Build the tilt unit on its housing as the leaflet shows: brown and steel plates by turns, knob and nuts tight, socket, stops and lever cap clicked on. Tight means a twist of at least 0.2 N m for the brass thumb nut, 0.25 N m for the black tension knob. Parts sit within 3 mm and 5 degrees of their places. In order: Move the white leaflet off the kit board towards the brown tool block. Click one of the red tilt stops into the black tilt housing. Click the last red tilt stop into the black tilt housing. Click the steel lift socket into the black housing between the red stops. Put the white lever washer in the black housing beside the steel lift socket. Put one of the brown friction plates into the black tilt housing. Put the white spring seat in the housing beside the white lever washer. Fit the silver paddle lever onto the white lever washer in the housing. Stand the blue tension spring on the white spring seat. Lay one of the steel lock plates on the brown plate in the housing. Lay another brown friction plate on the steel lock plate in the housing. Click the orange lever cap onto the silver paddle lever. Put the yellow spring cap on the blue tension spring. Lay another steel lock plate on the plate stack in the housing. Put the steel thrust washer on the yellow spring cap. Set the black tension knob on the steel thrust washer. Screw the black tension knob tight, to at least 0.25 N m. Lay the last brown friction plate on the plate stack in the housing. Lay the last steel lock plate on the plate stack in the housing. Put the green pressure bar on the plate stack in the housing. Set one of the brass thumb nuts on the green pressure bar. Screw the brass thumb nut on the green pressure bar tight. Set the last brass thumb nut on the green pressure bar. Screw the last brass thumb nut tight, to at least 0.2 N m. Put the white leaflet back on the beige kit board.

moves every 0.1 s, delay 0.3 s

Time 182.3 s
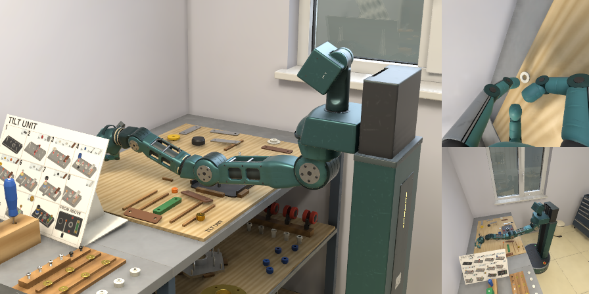C519 R389696799436568536551573454010t500500653i517510612m483510613e491683739

R502508499499500498500
R504504498498500496500
R506503497496500495500
R508502496496500493500t500503498
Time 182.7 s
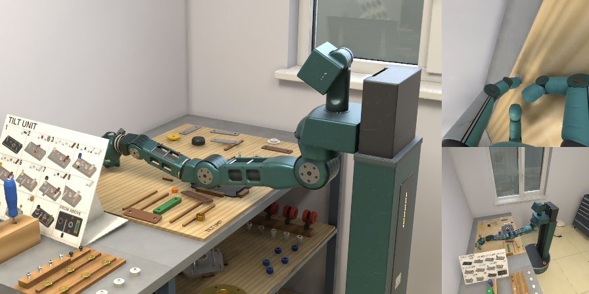C519 R389703799437569536552572453010t500499653i517510612m483510613e492685739

R512501495495500491500t500505498
R514500493493500488500t500506497
R517500491492500485500t500506497
R519500490491500484500
